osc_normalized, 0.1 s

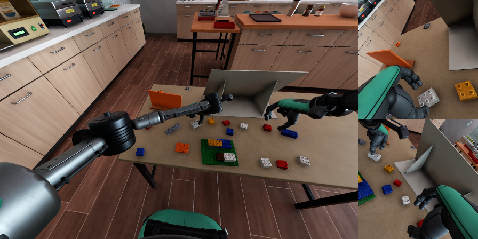R 511 -326 878, 0 1 -100, 89 45 1, 42, tips 15 18 124, 24 75 125, 6 75 125, -10 40 66, -22 39 60. L 589 -20 774, 0 -1 -100, -82 -58 0, 42, tips 15 -19 124, 23 -76 125, 7 -75 126, -10 -40 66, -21 -39 59. Base. Head 7 40. Camera 151 10 1264, 65 9 -75, 12 -99 -2

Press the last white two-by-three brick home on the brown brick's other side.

[0.000, 0.000, 0.000, 0.000, 0.000, 0.000, 0.13, 0.000, 0.000, 0.000, 0.000, 0.000, 0.000, 0.000, 0.000, 0.000, 0.000, 0.000, 0.000, 0.000, 0.000, 0.000, 0.002, 0.003, -0.052, 0.000, 0.000, 0.000, 0.25, 0.000, -0.016, 0.000, 0.000, 0.016, 0.000, 0.000, 0.019, 0.000, 0.000, 0.000, 0.000, 0.000, 0.000, 0.000, 0.000, 0.000, 0.000, 0.000, 0.000]
